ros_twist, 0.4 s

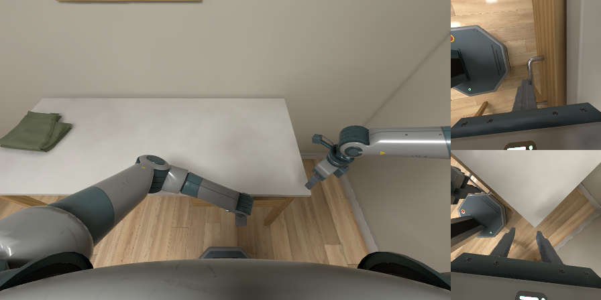R 424 -356 982, 0 1 -100, 55 -83 -1, 58. L 365 -64 726, 13 1 -99, 99 0 13, 0. Base. Head 0 55. Camera 126 -3 1629, 57 0 -82, 0 -100 0

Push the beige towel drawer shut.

right_twist: {linear: {x: 0.000, y: 0.000, z: 0.000}, angular: {x: 0.00, y: 0.00, z: 0.00}}
right_gripper: {position: 0.058}
left_twist: {linear: {x: 0.014, y: 0.000, z: 0.000}, angular: {x: 0.00, y: 0.00, z: 0.00}}
left_gripper: {position: 0.000}
cmd_vel: {linear: {x: 0.000, y: 0.000}, angular: {z: 0.000}}
head: {pan: 0.00, tilt: 0.00}
